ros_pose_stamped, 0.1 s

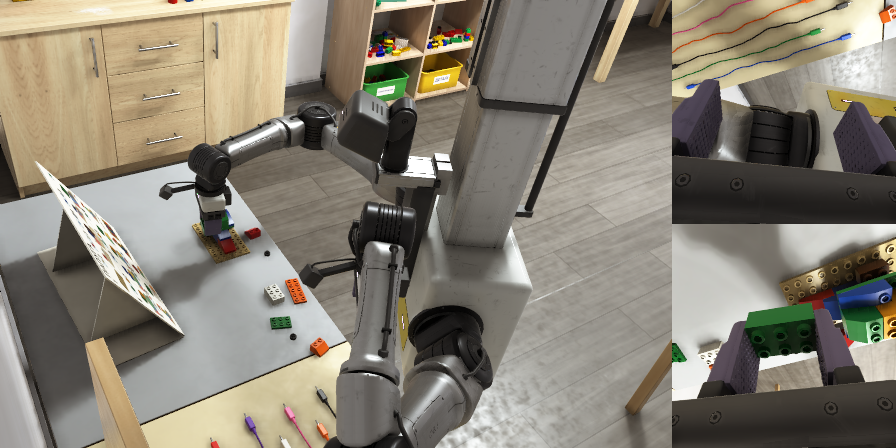R 507 -311 133, 0 1 -100, 32 -95 -1, 46. L 199 221 427, 1 1 -100, 1 -100 -1, 94. Base. Camera 351 903 1182, -9 -76 -64, -99 2 11
right_pose: {position: {x: 0.5074, y: -0.3111, z: 0.1331}, orientation: {x: -0.987, y: -0.163, z: 0.000, w: 0.004}}
right_gripper: {position: 0.0465}
left_pose: {position: {x: 0.1994, y: 0.2215, z: 0.4272}, orientation: {x: -1.000, y: -0.004, z: -0.003, w: 0.005}}
left_gripper: {position: 0.0940}
base: {forward: 0.0000, left: 0.0000, turn_left: 0.000}

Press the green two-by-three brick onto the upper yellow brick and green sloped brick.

right_pose: {position: {x: 0.5044, y: -0.3726, z: 0.1391}, orientation: {x: -0.976, y: -0.219, z: 0.002, w: 0.000}}
right_gripper: {position: 0.0365}
left_pose: {position: {x: 0.1994, y: 0.2218, z: 0.4272}, orientation: {x: -1.000, y: -0.005, z: -0.003, w: 0.005}}
